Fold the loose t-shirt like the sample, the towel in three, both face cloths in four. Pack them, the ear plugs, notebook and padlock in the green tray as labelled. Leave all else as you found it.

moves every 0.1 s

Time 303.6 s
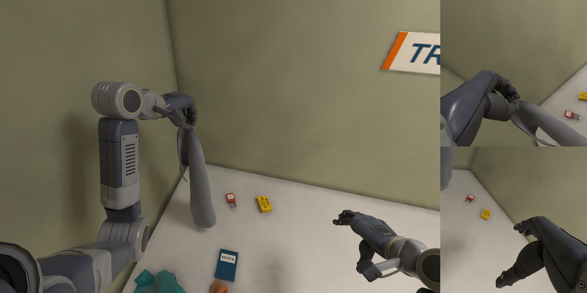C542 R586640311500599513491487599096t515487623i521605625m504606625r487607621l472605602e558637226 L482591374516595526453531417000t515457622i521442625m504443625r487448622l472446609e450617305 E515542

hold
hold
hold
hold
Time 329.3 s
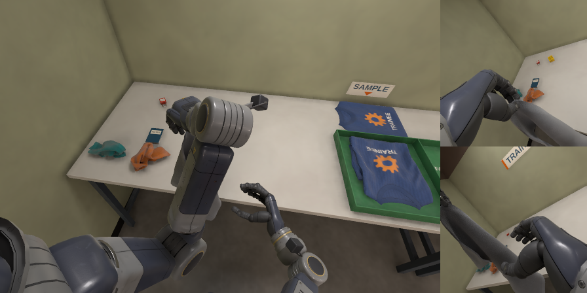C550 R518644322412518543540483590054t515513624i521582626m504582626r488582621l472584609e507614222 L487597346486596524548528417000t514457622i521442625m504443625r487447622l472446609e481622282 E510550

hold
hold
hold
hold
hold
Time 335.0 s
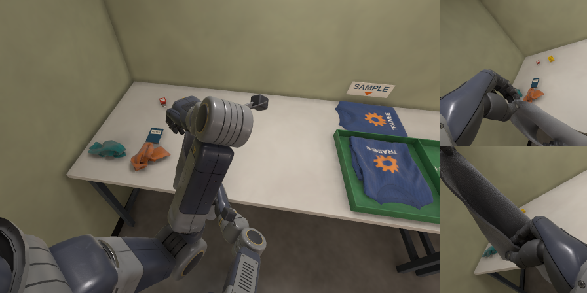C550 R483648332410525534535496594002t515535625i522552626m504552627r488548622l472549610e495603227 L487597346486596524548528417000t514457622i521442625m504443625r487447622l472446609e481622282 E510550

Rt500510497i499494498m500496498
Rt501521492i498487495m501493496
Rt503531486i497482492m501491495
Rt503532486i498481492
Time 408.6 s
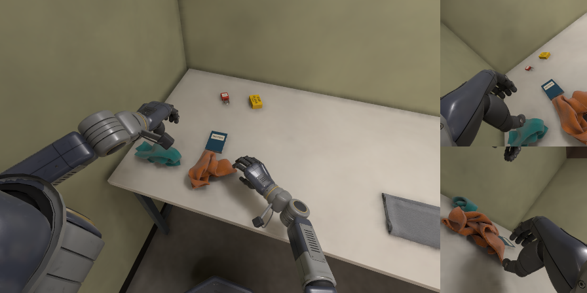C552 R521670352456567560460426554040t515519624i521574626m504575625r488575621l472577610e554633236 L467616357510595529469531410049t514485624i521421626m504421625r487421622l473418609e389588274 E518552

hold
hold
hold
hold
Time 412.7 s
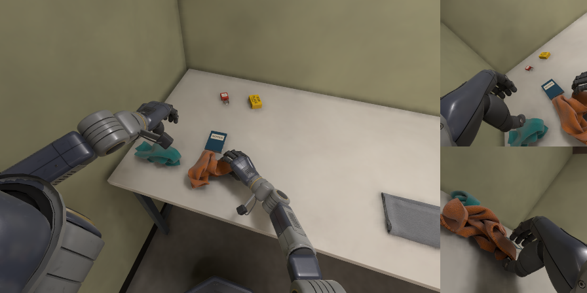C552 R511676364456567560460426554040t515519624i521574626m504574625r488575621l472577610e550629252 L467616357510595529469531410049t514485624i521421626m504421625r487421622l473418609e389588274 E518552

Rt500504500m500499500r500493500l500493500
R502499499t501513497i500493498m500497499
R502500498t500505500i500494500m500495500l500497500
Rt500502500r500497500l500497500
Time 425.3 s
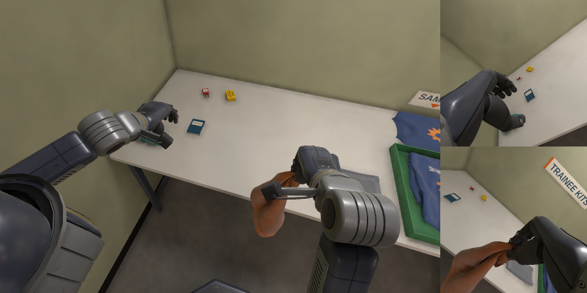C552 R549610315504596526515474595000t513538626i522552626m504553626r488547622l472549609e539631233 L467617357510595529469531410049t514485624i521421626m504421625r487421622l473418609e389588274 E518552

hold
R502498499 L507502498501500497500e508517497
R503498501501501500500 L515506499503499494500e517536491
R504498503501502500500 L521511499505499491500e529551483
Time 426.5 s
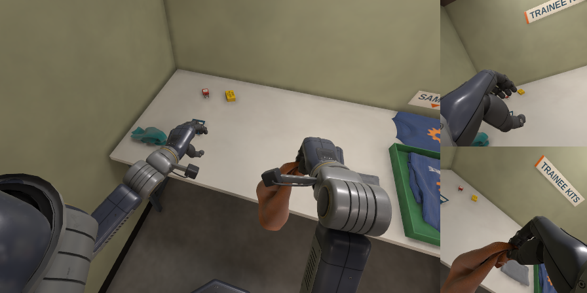C552 R552609321507595530523469592000t513538626i522552626m504553626r488547622l472549609e536630236 L491631356546576545491554417049t514485624i521421626m504421625r487421622l473418609e417621250 E518552

R502499503501502499500 L515513493496504487500
R501499503 L513513492495504486500
R501498503501501500500 L512513491494504486500
R502498502501502500500 L512513490494504487500
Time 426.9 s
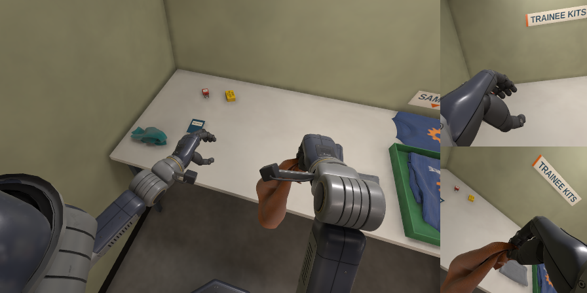C552 R553608323508595531524468592000t513538626i522552626m504553626r488547622l472549609e535630237 L497636352564568536497549413049t514485624i521421626m504421625r487421622l473418609e415620250 E518552

R502499502501502500500 L512513488494504487500
R501499502 L511513487494504487500
R502498502501501500500 L509512487495504487500
R502498502501502500500 L508512487495503486500
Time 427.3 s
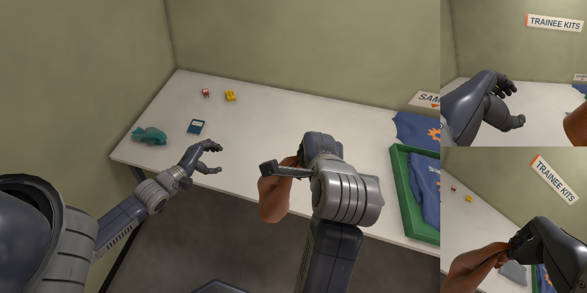C552 R553608325509594532526467591000t513538626i522552626m504553626r488547622l472549609e534629238 L502642347578556526501541409049t514485624i521421626m504421625r487421622l473418609e411618252 E518552

R501499501 L507512486494503486500
R501499501500501500500 L506511484494504487500
R501499501501502500500 L505511483495504487500
R501499501 L503512482495504487500
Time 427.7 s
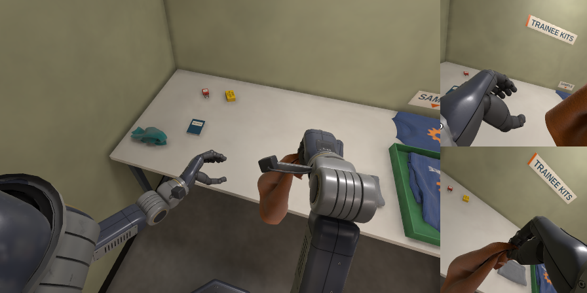C552 R554608326510594532529466590000t512538626i522552626m504553626r488547622l472549609e533629239 L505647340590541518504533406049t514485624i521421626m504421625r487421622l473418609e407615255 E518552

R501499500500501499500 L502511482495504487500
R502499500500501500500 L501508485496503489500
R501499500501501500500 L500506488497502493500
L501503493498501497500
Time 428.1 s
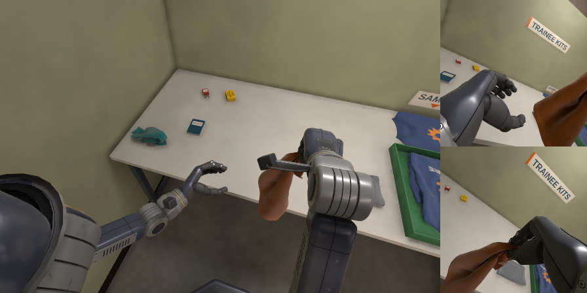C552 R554607327511594532530466589000t512538626i522552626m504553626r488547622l472549609e533629239 L506650334596527511504526403049t514485624i521421626m504421625r487421622l473418609e405613259 E518552

L501500497
hold
R501500498
hold
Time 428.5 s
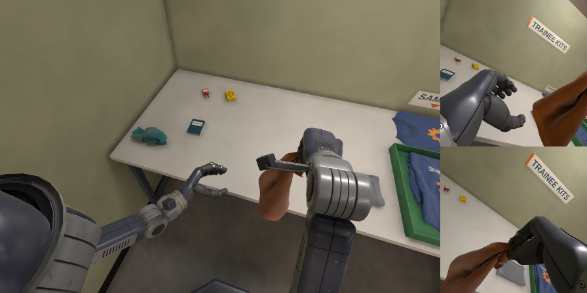C552 R554608327511594533530465589000t512538626i522552626m504553626r488547622l472549609e533629239 L506650334596526511504525403049t514485624i521421626m504421625r487421622l473418609e405613259 E518552

hold
hold
hold
hold
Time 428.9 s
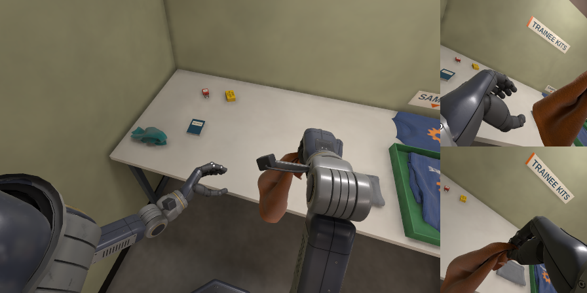C552 R554608327511594533530465589000t512538626i522552626m504553626r488547622l472549609e533629239 L506650334596526511504525403049t514485624i521421626m504421625r487421622l473418609e405613259 E518552

R501498498500497500500
R501497498500494500500
R502497498500491501500
R503497498500488501500
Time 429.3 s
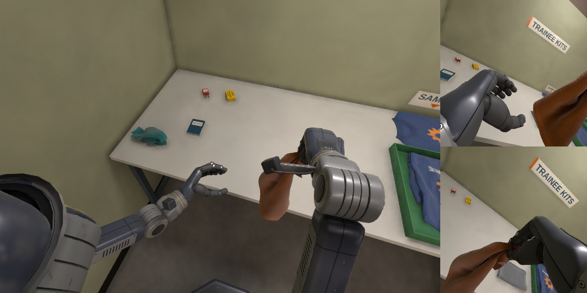C552 R554607326508594533522466591000t513538626i522552626m504553626r488547622l472549609e534629240 L506650334596526511504525403049t514485624i521421626m504421625r487421622l473418609e405613259 E518552

R503496498500486500500
R502496498500486500500
R502496498500487500500
R502496498500487500500e496495515
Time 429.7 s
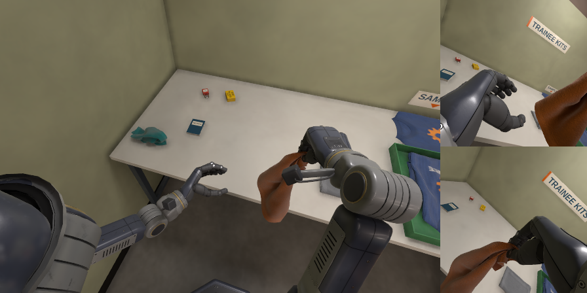C552 R554605326501594534503466594000t513538626i522553626m504553626r488547622l472549609e534628244 L506650334596526511504525403049t514485624i521421626m504421625r487421622l473418609e405613259 E518552

R502496499500487501500
R502496499500486501500
R502496498500486500500
R502496498500487500500
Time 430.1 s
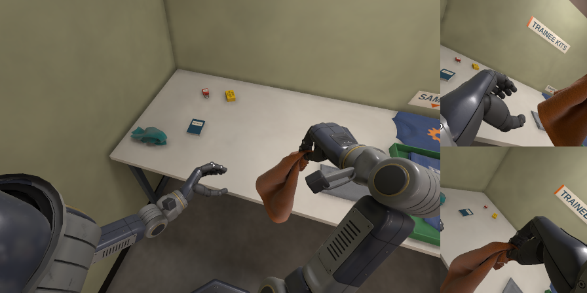C552 R555604326494594534484466593000t513538626i522553626m504553626r488547622l472549609e534625252 L506650334596526511504525403049t514485624i521421626m504421625r487421622l473418609e405613259 E518552

R502496498500487500500
R502496498500486500500
R502496499500486500500
R502496499500487501500
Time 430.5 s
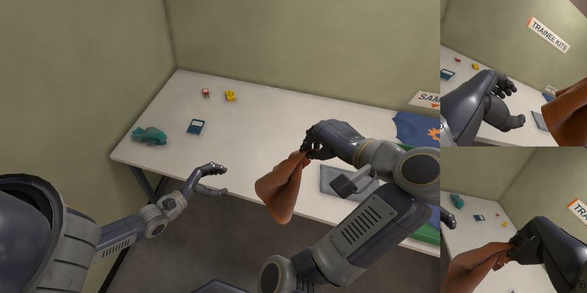C552 R555602326487594532465466587000t514538626i522553626m504552626r488547622l472549609e536622261 L506650334596526511504525403049t514485624i521421626m504421625r487421622l473418609e405613259 E518552

R502496498500487501500
R502496498500487500500
R502495499501487500500e515495515
R502495500501486500500e533504506
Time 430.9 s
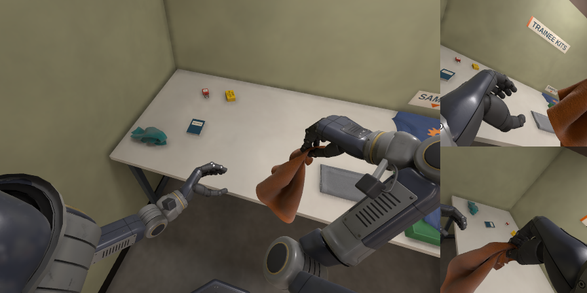C552 R555600326481594529448465578000t514538626i522553626m504552626r488547622l472549609e540619268 L506650333596526511504525403049t514485624i521421626m504421625r487421622l473418609e405613258 E518552

R503496499500486500500e544508500
R503498498499487501500e542506498
R502497498500487501500e536502499
R501496499500487501500e533499500
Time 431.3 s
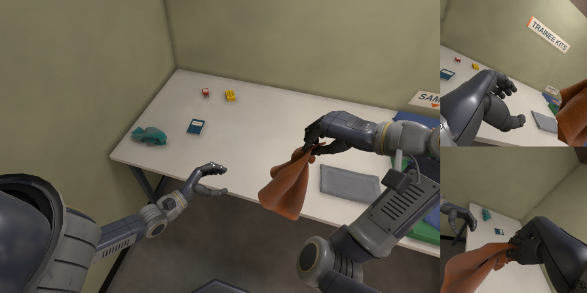C552 R556599326475594524433466566000t515538626i522553626m504552626r488547622l472549609e557621267 L506650333596526511504525403049t514485624i521421626m504421625r487421622l473418609e404613258 E518552

R501496499500486500500e530497501
R501496499500486500500e528495502
R501496499500487501500e526494502
R502496499501487501500e525493502
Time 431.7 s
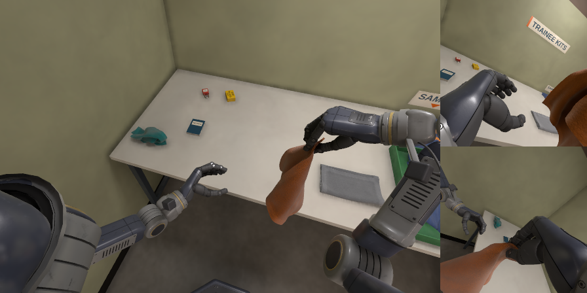C552 R556598326471594518421466550000t515538626i522553627m504552626r488547622l472549609e570619268 L506650333596526511504525403049t514485624i521421626m504421625r487421622l473418609e405613258 E518552

R502496499501487500500e523492503
R502495499500487500500e522490504
R501496499500486500500e522489504
R501496499500487500500e521489503
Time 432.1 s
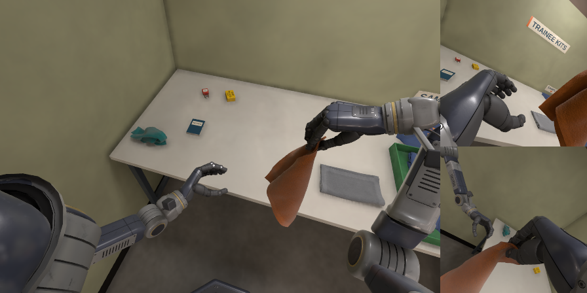C552 R556596326468594512412466533000t515538626i522553627m504552626r488547622l472549609e580615269 L506650333596526511504525403049t514485624i521421626m504421625r487421622l473418609e404613258 E518552

R501497499500490501500e516490503
R500497499500493501500
R500498499500496500500e506496501
hold
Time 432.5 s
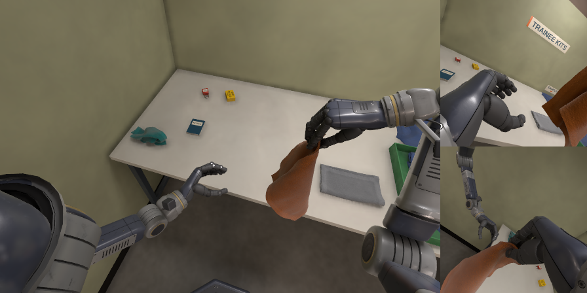C552 R556595326466594508409465522000t515538626i522553627m504552626r488547622l472549609e585612270 L506650333596526511504525403049t514485624i521421626m504421625r487421622l473418609e404612258 E518552

hold
hold
hold
hold
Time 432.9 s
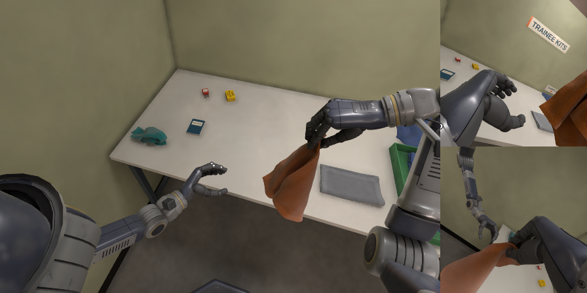C552 R557595326466594508409465522000t515538626i522553627m504552626r488547622l472549609e586612270 L506650333596526511504525403049t514485624i521421626m504421625r487421622l473418609e404612258 E518552

hold
hold
hold
hold
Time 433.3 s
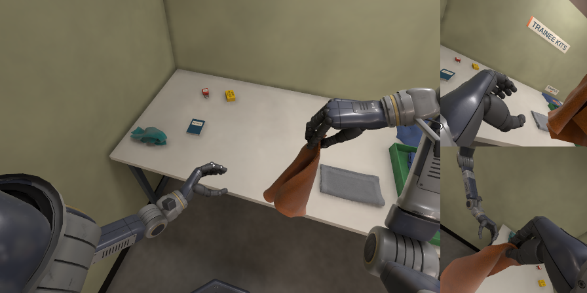C552 R557595326466594508409465522000t515538626i522553627m504552626r488547622l472549609e585612270 L506650333596526511504525403049t514485624i521421626m504421625r487421622l473418609e404613258 E518552

hold
hold
hold
hold
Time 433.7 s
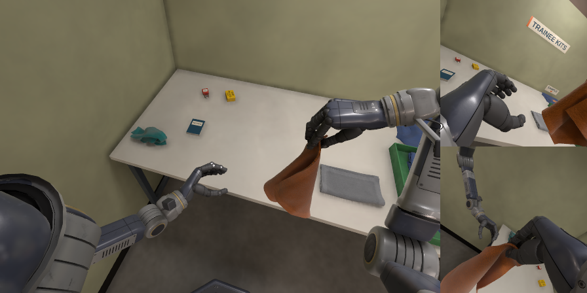C552 R557595326466594508409465522000t515538626i522553627m504552626r488547622l472549609e585612270 L506650333596526511504525403049t514485624i521421626m504421625r487421622l473418609e404613258 E518552

hold
hold
hold
hold
